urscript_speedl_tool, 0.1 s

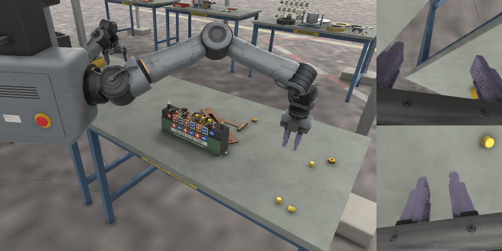R 380 577 819, 0 100 -1, 81 0 -58, 29. L -383 476 1447, 2 93 36, -100 0 5, 94. Base. Camera 660, 0 52 85, 100 -1 0

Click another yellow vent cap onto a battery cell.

speedl(in_tool([0.057, 0.199, 0.070, -0.02, -0.02, 0.09]), a=5) # right
rq_move(176) # right
speedl(in_tool([0.000, 0.000, 0.000, 0.00, 0.00, 0.00]), a=5) # left
rq_move(0) # left
set_base([0.000, 0.000, 0.00])
